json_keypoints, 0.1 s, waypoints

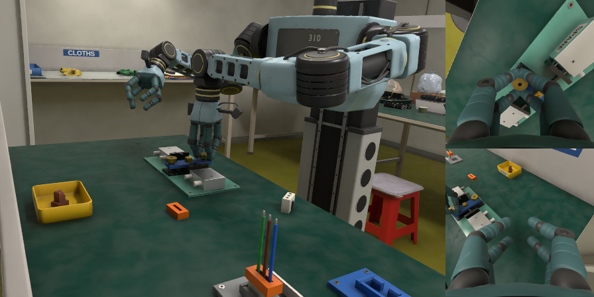R 406 -351 141, 65 48 -59, 59 -81 0, 24, tips 19 -20 131, 19 20 131, -19 21 131, -19 -20 131. L 363 -82 49, 0 0 -100, 88 48 0, 0, tips 19 4 131, 19 -6 131, -19 -5 130, -19 6 131. Base. Camera 934 649 319, -63 -73 -27, -77 64 6
{"right": {"points": [328.1, -408.1, 212.2, 393.0, -332.9, 141.3, 419.2, -368.5, 141.2], "thumb": [18.6, -20.0, 131.4], "index": [18.6, 20.4, 131.4], "middle": [-18.6, 20.6, 131.2], "ring": [-18.6, -20.4, 131.2]}, "left": {"points": [363.5, -81.3, 169.3, 372.2, -76.7, 49.3, 354.6, -86.3, 49.3], "thumb": [19.1, 4.2, 130.7], "index": [18.6, -6.3, 131.3], "middle": [-18.6, -4.7, 130.4], "ring": [-18.6, 6.0, 130.6]}, "base": [0.0, 0.0, 0.000]}

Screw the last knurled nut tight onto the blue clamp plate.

{"right": {"points": [328.5, -409.1, 211.7, 393.3, -333.8, 140.8, 419.6, -369.6, 140.7], "thumb": [18.6, -20.2, 131.4], "index": [18.6, 20.1, 131.5], "middle": [-18.6, 20.7, 131.5], "ring": [-18.6, -20.6, 131.6]}, "left": {"points": [363.2, -81.9, 169.9, 371.4, -87.0, 49.8, 354.7, -75.5, 49.9], "thumb": [19.1, -10.7, 122.8], "index": [18.6, 18.7, 117.3], "middle": [-18.6, 17.3, 117.4], "ring": [-18.6, -17.0, 117.6]}, "base": [0.2, 0.2, 0.000]}
